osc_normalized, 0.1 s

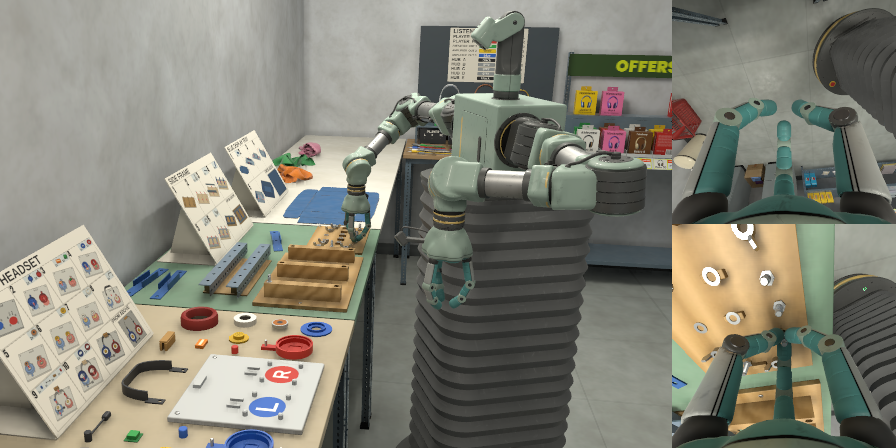R 275 -502 22, 0 0 -100, -46 89 0, 3, tips 0 -9 146, 8 5 146, -8 5 146. L 315 409 188, 0 0 -100, 0 -100 0, 21, tips 0 19 146, 16 -9 147, -16 -9 147. Base. Camera 769 1544 702, -20 -94 -29, -98 20 1

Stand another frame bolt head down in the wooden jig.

[0.029, 0.040, 0.074, 0.003, 0.003, -0.015, 1.00, 0.000, 0.000, 0.000, 0.000, 0.000, 0.000, 0.000, 0.000, 0.000, 0.000, 0.000, 0.000, 0.000, 0.000, 0.000, 0.70, 0.000, 0.000, 0.000, 0.000, 0.000, 0.000, 0.000, 0.000, 0.000, 0.000, 0.000, 0.000]
